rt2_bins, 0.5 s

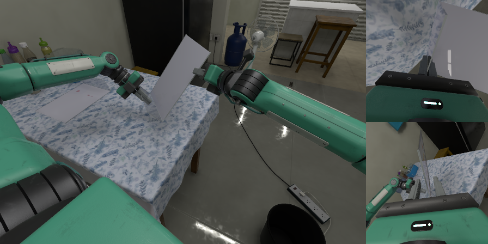R 606 338 289, 37 90 -24, 68 -44 -58, 34. L 530 544 133, 31 -60 -74, 67 -42 62, 2. Camera 122 53 575, 59 44 -67, 60 -80 0

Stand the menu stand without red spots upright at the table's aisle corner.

0 146 168 119 128 133 128 176 128 128 127 127 126 128 255
